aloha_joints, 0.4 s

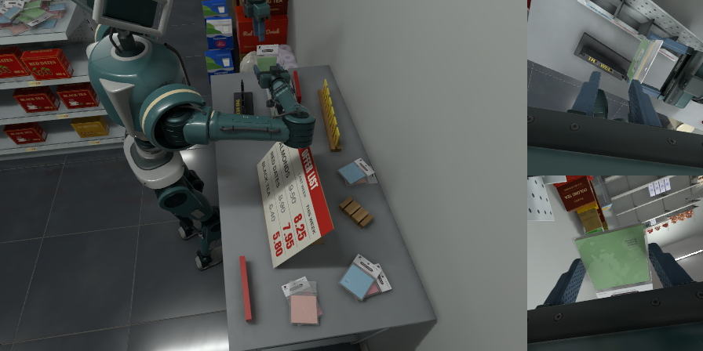R joints 88 37 -112 102 -127 -15 -145, 496 40 241, 28 95 -17, -95 30 12, 82. L joints 126 23 -119 82 -52 81 -140, 500 103 345, -1 -8 -100, -14 -99 8, 38. Torso joints 484. Base. Camera -68 -825 993, 30 48 -82, 84 -54 0
[2.198, 0.397, -2.068, 1.427, -0.907, 1.414, -2.444, 0.35, 1.539, 0.649, -1.960, 1.774, -2.218, -0.258, -2.527, 0.75, 0.484, 0.000, 0.000, 0.000]

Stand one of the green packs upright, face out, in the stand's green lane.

[2.148, 0.350, -2.062, 1.384, -0.923, 1.384, -2.458, 0.35, 1.511, 0.495, -2.008, 1.566, -2.339, -0.471, -2.509, 0.62, 0.485, 0.000, 0.000, 0.000]
